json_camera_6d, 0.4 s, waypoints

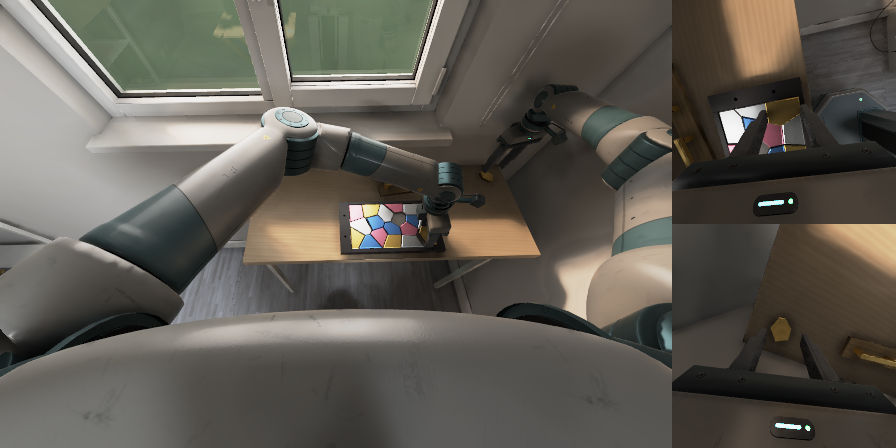R 588 -213 832, 0 47 88, -96 24 -13, 63. L 290 31 711, 21 46 86, -3 88 -47, 62. Base. Camera 700, 0 -47 -88
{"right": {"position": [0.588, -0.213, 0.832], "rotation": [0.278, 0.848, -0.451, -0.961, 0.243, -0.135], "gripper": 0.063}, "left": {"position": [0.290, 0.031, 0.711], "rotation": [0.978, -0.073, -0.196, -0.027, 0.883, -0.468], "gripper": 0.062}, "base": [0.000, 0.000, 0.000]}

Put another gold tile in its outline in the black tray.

{"right": {"position": [0.597, -0.207, 0.850], "rotation": [0.193, 0.865, -0.463, -0.981, 0.172, -0.089], "gripper": 0.063}, "left": {"position": [0.292, 0.032, 0.715], "rotation": [0.978, -0.074, -0.197, -0.028, 0.883, -0.469], "gripper": 0.052}, "base": [0.000, 0.000, 0.000]}
